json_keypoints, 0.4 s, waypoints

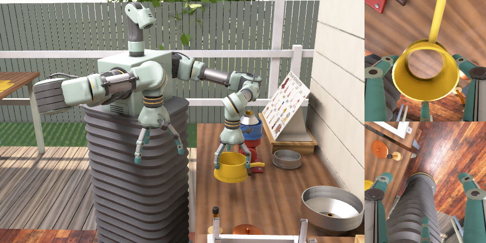R 341 -328 349, 0 0 -100, -90 -44 0, 142, tips 0 -81 147, 70 41 147, -70 41 147. L 437 42 168, 0 0 -100, 100 7 0, 116, tips 0 68 147, 56 -33 147, -57 -33 147. Base. Camera 986 -1193 861, -50 79 -36, 85 53 -1
{"right": {"points": [341.4, -328.4, 469.2, 413.8, -292.2, 349.2, 268.3, -363.7, 349.2], "thumb": [0.0, -80.6, 146.7], "index": [69.9, 40.9, 146.8], "middle": [-69.8, 40.6, 147.1]}, "left": {"points": [436.6, 42.3, 288.0, 504.8, 46.7, 168.2, 368.8, 37.5, 167.9], "thumb": [0.0, 67.6, 147.1], "index": [56.1, -33.0, 146.9], "middle": [-57.0, -33.1, 146.8]}, "base": [0.0, 0.0, 0.000]}

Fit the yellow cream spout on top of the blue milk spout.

{"right": {"points": [341.4, -328.5, 469.1, 413.6, -292.5, 349.0, 268.6, -363.8, 349.2], "index": [69.8, 41.0, 146.9], "middle": [-69.7, 40.5, 147.2]}, "left": {"points": [430.9, 74.7, 378.4, 482.8, 106.7, 258.5, 379.3, 42.7, 258.4], "thumb": [0.0, 56.7, 148.1], "index": [41.1, -24.1, 147.7], "middle": [-42.3, -24.4, 147.8]}}
